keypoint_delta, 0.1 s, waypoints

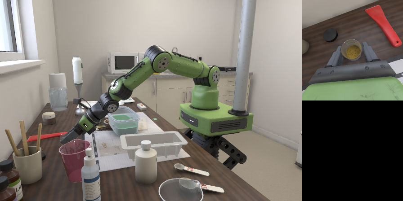R -335 330 766, -76 65 -11, -14 0 99, 60. Camera 367, 0 22 98, 100 -1 0

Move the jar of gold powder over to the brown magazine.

R499500499498500510503501492
